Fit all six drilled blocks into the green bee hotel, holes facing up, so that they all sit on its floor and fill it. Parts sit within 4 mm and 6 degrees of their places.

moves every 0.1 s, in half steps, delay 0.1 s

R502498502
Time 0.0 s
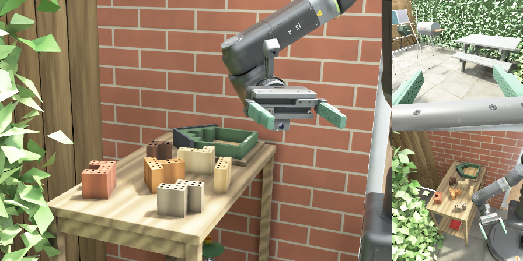C516 R541544438524508403403496476110e590469504

B504499500
B515495500
R498500502 B530490500
B544486500
B552483500
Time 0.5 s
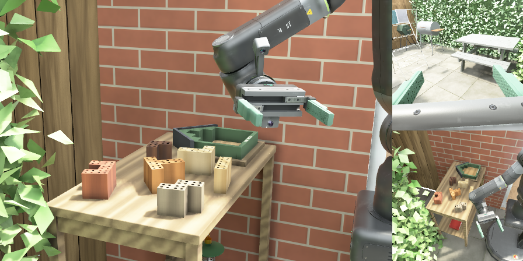C516 R535544443524508403403496476110e585469508

B555482500
B552483500
B546485500
B535489500
B521493500
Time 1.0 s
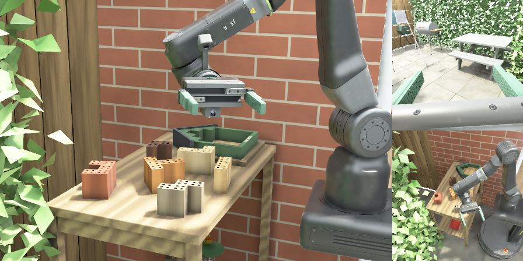C516 R511544461524508403403496476110e562469526

hold
hold
hold
hold
hold
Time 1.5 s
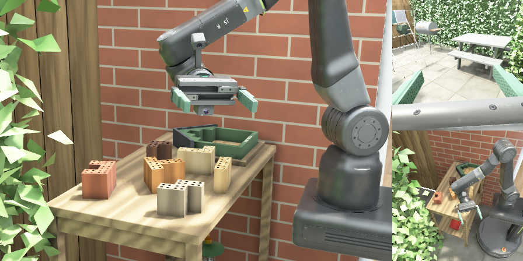C516 R510544463524508403403496476110e558469529

hold
hold
R486504504502508500500
R467510509504516499500
R448514516504526499500
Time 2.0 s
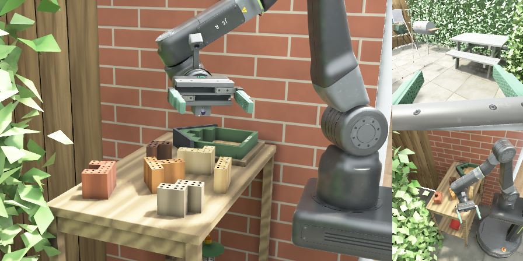C516 R507545463520509402402496480110e558469530

R435518522506532499500
R427522529508536497500
R426524533508538497500
R427524539508538497500
R428524545507538495500
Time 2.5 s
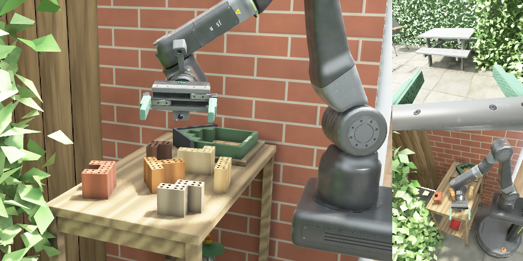C516 R486551471487515402401499513110e555470533

R428524549507540495500
R433526554507538495500
R436526560507538495500
R439526564507538495500
R443526567507538493500
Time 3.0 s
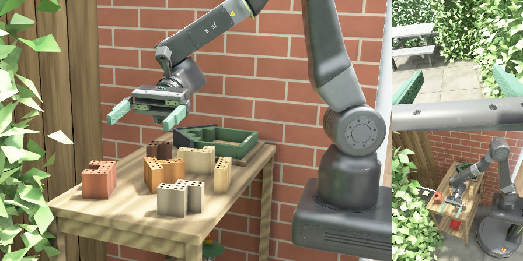C516 R468559486455523414412502547110e553471537

R446528573507538493500
R451528576507538493500
R453528580509538493500
R460526583509538491500
R464526586507538491500
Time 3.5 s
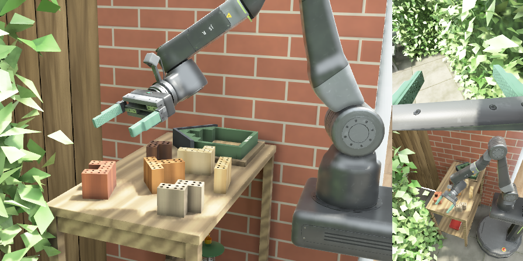C516 R456566505433532433430504572110e552471540

R471528589507538491500
R477530590507536491500
R481530592506536489500
R486530593506538489500
R492530594506538489500
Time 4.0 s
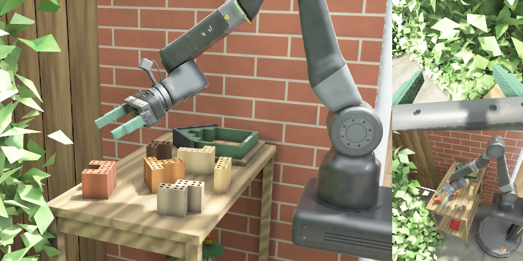C516 R448574529418542461459504591110e551472544

R500530595506536489500
R504530596504536489500
R510530596504536487500
R516528591506536487500
R518524582506534489500
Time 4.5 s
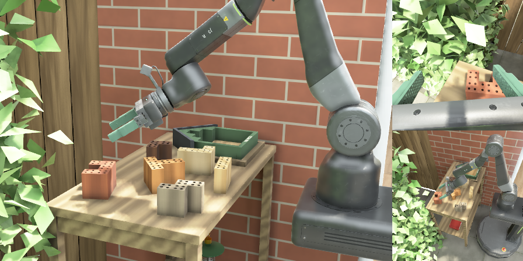C516 R449582555415552491491503600110e550473548

R517518562503526491500
R514512542501516494500
R507506521501508496500
hold
hold
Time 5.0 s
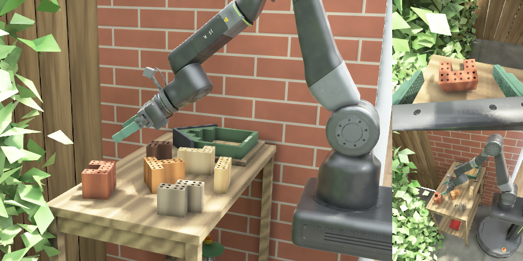C516 R452586567418558507508501600110e550473551

hold
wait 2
R504498499
R504496497
hold
hold
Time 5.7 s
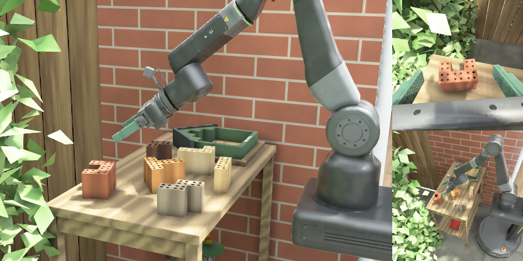C516 R452586567418558507508500600110e550473550

hold
R496510501
R488522500
R478538501
R468552501
R462562500
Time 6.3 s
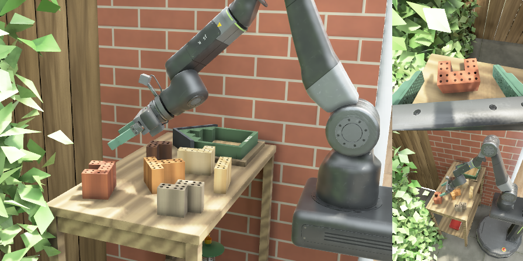C516 R448592567419558507509500600110e545476553

R462566500
R467564499
R475560498
R486548498
R494534499
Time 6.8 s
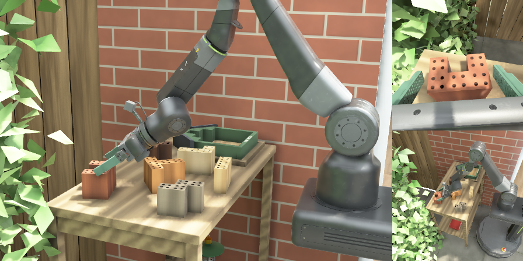C516 R439610567419558507508500600110e525491561

R500518500
hold
hold
hold
R500498500500500500460
R500498500500500500460
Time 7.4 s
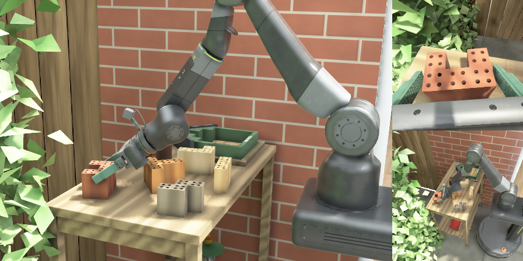C516 R438613567418558507508500600110e523493562

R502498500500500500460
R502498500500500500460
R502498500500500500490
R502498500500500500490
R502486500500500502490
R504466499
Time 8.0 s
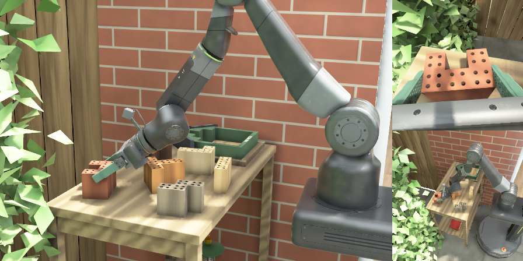C516 R438613567419558507508500600100e523493562

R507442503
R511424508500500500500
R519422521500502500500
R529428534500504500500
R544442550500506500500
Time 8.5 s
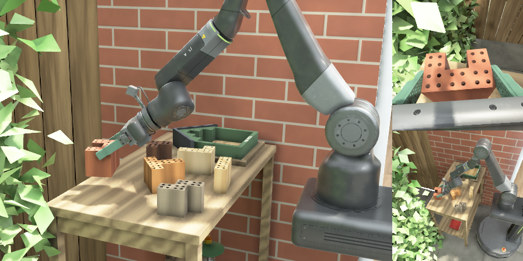C516 R441597570418557507509501600100e535483557

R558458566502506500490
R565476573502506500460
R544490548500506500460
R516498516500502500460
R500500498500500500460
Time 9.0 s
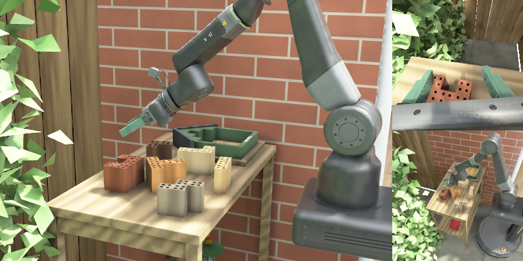C516 R454589584419557511513500599055e548475558

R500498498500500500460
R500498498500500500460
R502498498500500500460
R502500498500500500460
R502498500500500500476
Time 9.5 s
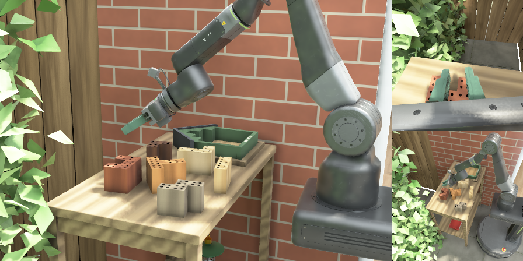C516 R453589584419557511513500599013e548475558

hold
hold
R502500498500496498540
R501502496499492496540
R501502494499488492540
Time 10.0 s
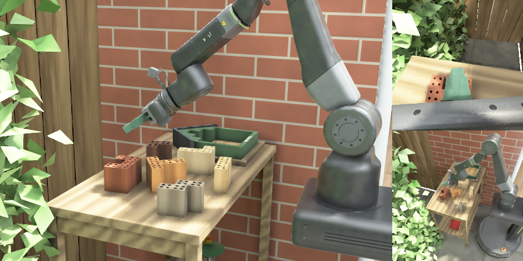C516 R453589584419558509511501599000e548475558

R503504493501486490540
R501504492500482488540
R502506490500478484521
R502508490501474482500
R504510489503470479500
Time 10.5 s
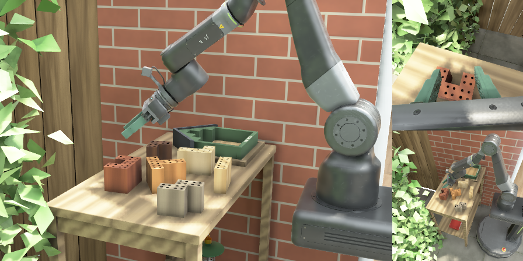C516 R453590582426567496495501600052e546476556

R504510489505468477500
R504510489505468477500
R504510489507468479500
R504508489507468481500
R506508489509468480500
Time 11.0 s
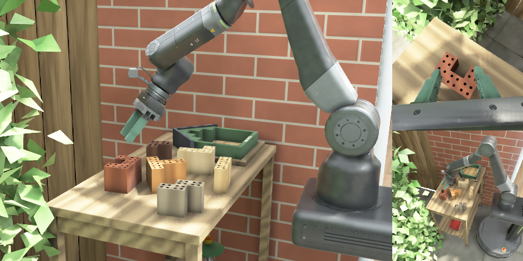C516 R454594579447582478463500593052e541478556

R507508491509468480500
R505508493511470482500
R505508493511470482500
R505508493513468482500
R505508493514468484500
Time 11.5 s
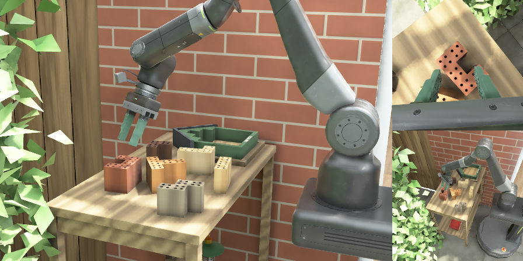C516 R455596577467591475440500580052e536481555

R505508495514468484500
R503508495516468485500
R503508495518468485500
R503506495518468487500
R504506497519468489500
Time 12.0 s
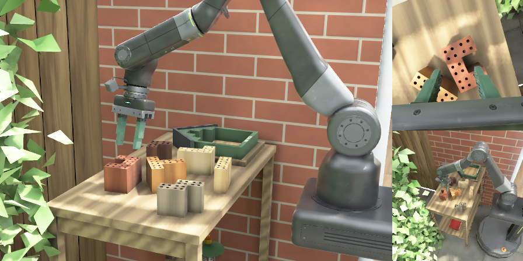C516 R456599576489598483417500556052e529485552

R504506497519468489500
R502506498519470491500
R502506498517472491500
R502504500513480494500
R502502500510486497500
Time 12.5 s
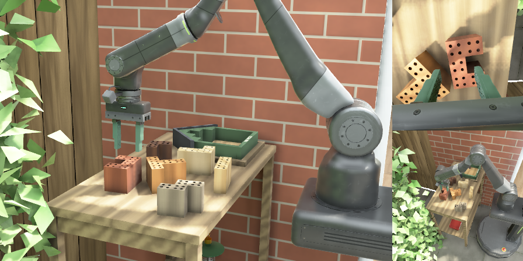C516 R456600576499600496406501534052e526487549

hold
R502498500502498500500
hold
hold
R502518502
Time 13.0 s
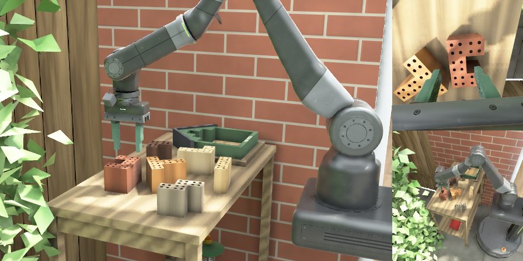C516 R456600576500600500405500530052e525487547

R502536502500500502500
R503550504
R500552502
R502548502
R502534500
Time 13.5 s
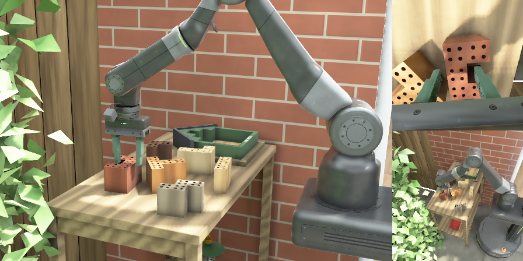C516 R456612577500600500405500530052e521491548

R502518502
hold
R502498500
hold
R502498500500500500460
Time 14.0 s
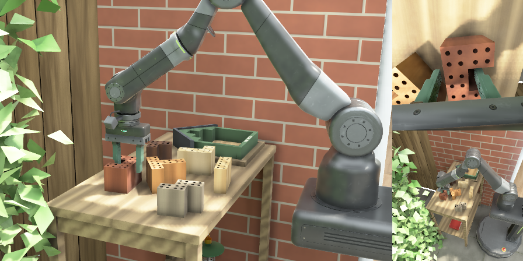C516 R456615577500600500405500530052e518493549

R502498500500500500460
R502498500500500500460
R502498500500500500460
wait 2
R502494500
R502474500
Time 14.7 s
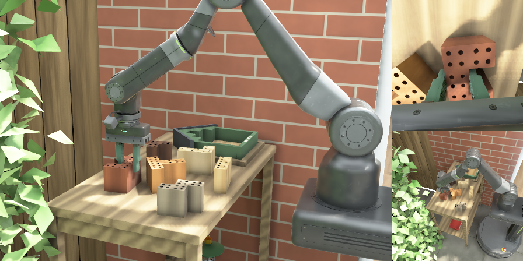C516 R456615577500600500405500530032e518493549

R502450500
R503420504
R507398507
R519392521
R534402539500502500500
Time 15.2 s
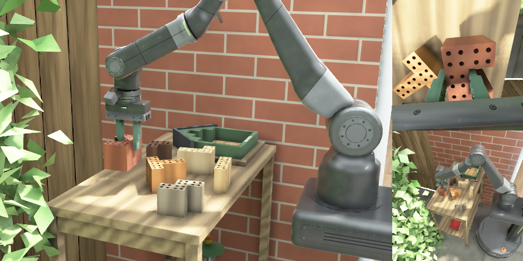C516 R457597578500600500405500530032e526487548

R552426561
R564450573500502500500
R571474582500504500500
R573490586
R574498588
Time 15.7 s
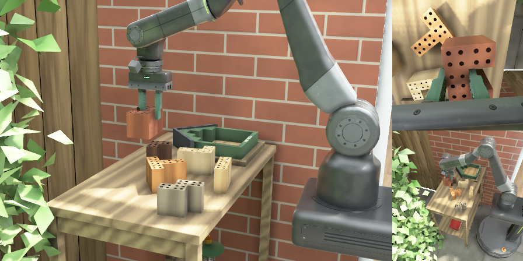C516 R472583596500600499405500532032e540478553

R574498588502502500500
R574498588502504500500
R573496586
R573498586500502500500
R575498586500504500500
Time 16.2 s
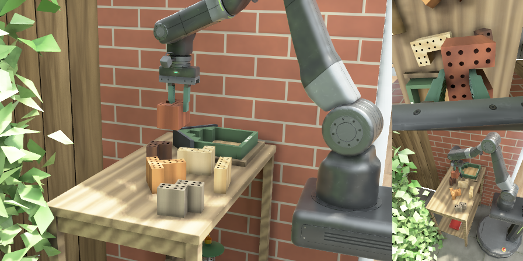C516 R491583620499600500406500534032e548477563

R575498586
R573498586
R573498586502502500500
R573498586502504500500
R573504584
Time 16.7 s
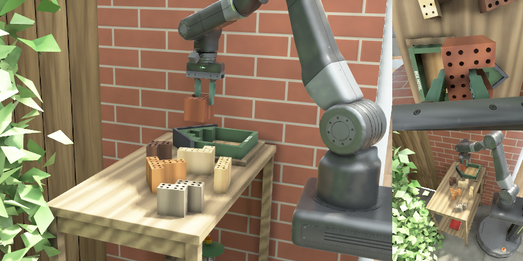C516 R511583643499600500407499537032e554478574

R571514582500502500500
R562534574500502500500
R551550559
R531552534502502498500
R514542512
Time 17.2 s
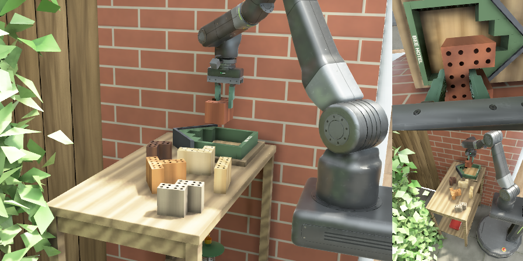C516 R527592663499600499408500538032e557484588

R504522499
hold
hold
hold
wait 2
R499496496
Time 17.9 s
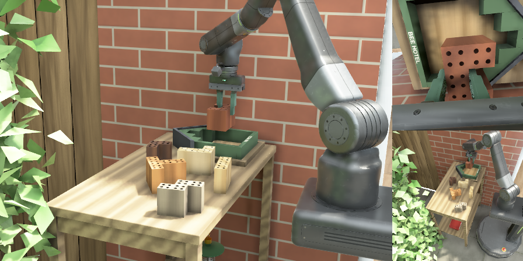C516 R528596664500600500408500539032e556486592

hold
hold
R500496498
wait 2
R500504498
R500510498
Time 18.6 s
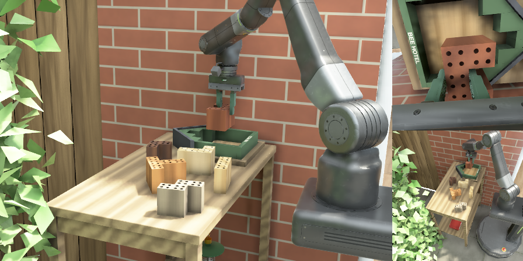C516 R528596664500600500408500539032e555486591

R500514500
R500516500
R500522498
R500526498
R500530500
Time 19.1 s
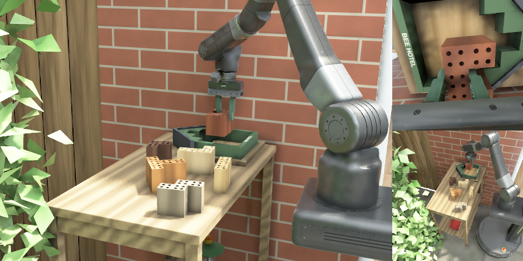C516 R527602664500600500408500539032e554488593

R500532502
R500532500
R500528500
R502524498
R502518498
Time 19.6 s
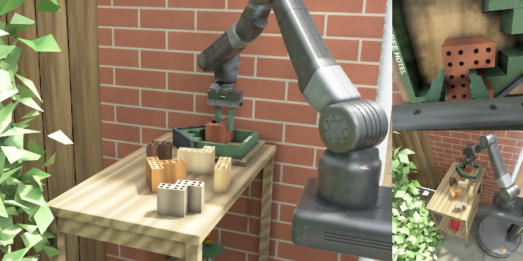C516 R527611665500600500408500539032e552493597

R502508498
hold
hold
R500498498500500500510
R500498498500500500508
hold
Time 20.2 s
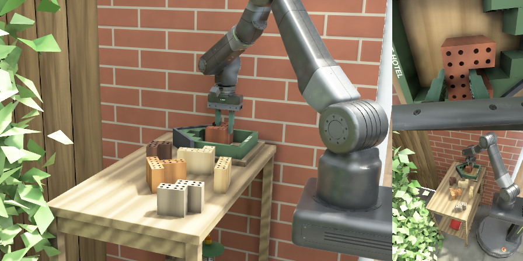C516 R527613665500600500408500539032e551494598

hold
hold
hold
R501486496
R501466494
R500440484496500503500
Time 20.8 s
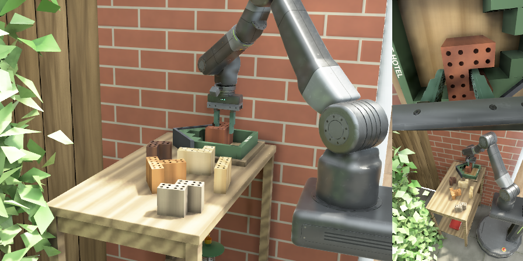C516 R527612665500600500408500539040e551493598

R500418470492498503500
R498414446485496506500
R494428418477496509500
R491450398471494510512
R489472386467494511500
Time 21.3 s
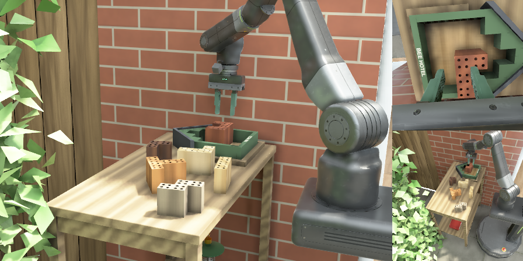C516 R526592651494599487407500537040e558482586

R490488380466494513500
R490494378464492514500
R490494376463492512500
R490496376463494512500
R492496378463494512500
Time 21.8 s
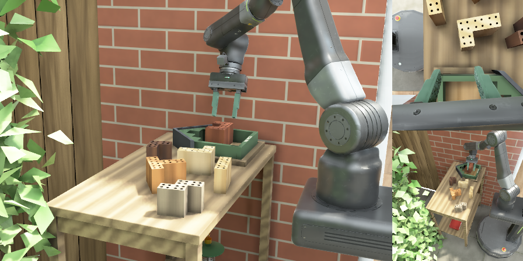C516 R523589623487590459405500531052e560478580

R492494380463492512500
R492496378463492510500
R492502378463494510500
R493514388465494509500
R493530402469494507500
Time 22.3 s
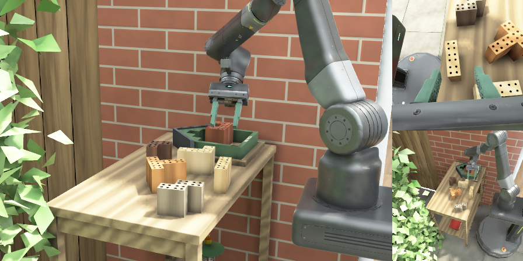C516 R521589591482571432403500525052e559477576

R495542426477496506500
R498544458486498504500
R502532484
hold
R502502498
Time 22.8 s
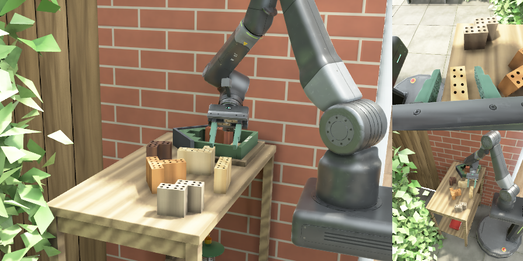C516 R519598575482557420402499522052e551482581

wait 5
R502500500
hold
hold
hold
R498516488
R497534478
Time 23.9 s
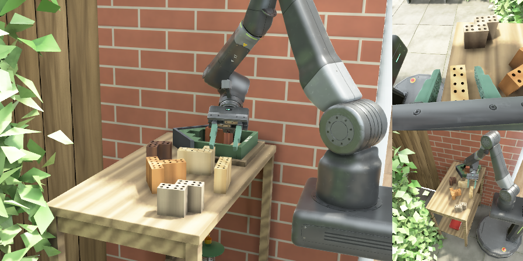C516 R520598576482557420402500522052e551483581

R496548476
R497554478
R498548484
R501536490
R501518496
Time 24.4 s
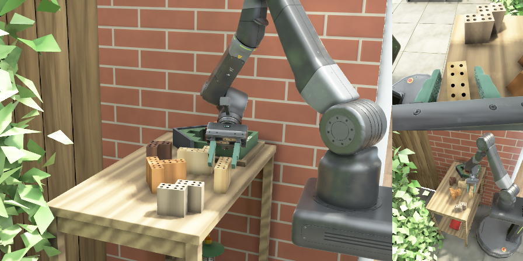C516 R518610571482557420402500522052e543489586

R502506498
hold
hold
R502498498500500500460
R502498498500500500460
R500498498500500500460
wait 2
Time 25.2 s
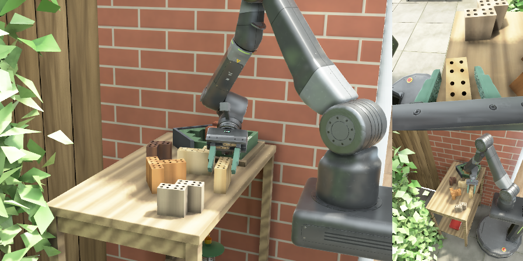C516 R518613570482557420402500522052e542491587

R502500498500500500468
R502496498
R502476500
R503452504500504500500
R500428514500512500500
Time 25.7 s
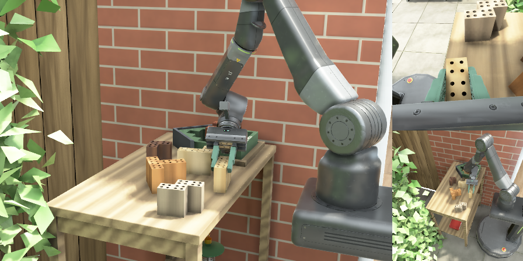C516 R518611571482557420402500522032e543490586

R498414527500522500500
R498424541500530500500
R499444547500536500500
R495464551500540500500
R495476551500540500500
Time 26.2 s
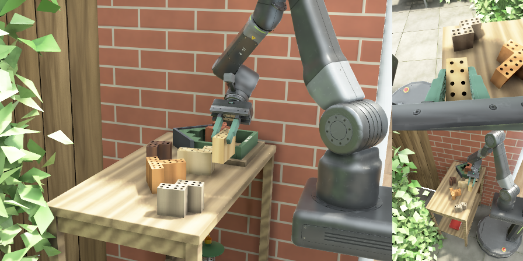C516 R518593579465557426410500543032e558478579

R497484551500538500500
R497490551500538500500
R498494553500540500500
R498496553500540500500
R500498553502540500500
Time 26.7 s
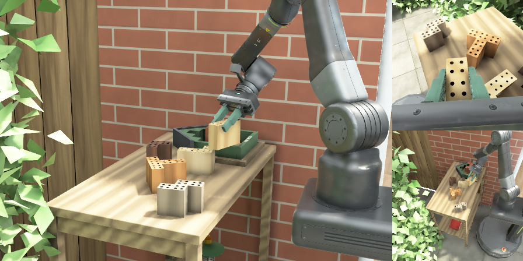C516 R517589595439557445434501575032e569475579

R500500553502538500500
R500498555500538500500
R500498555500540500500
R500498553500540500500
R502500552500538500500
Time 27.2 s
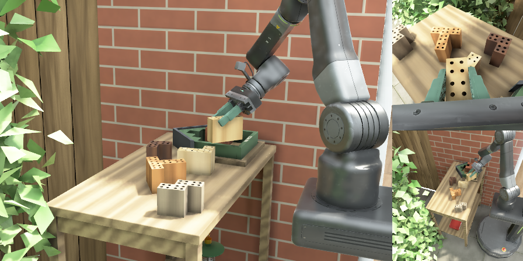C516 R516589608425557468461500592032e573474579

R502500554502538500500
R502498556502540500500
R502498554500540500500
R504500554500540500500
R504500554500538500500
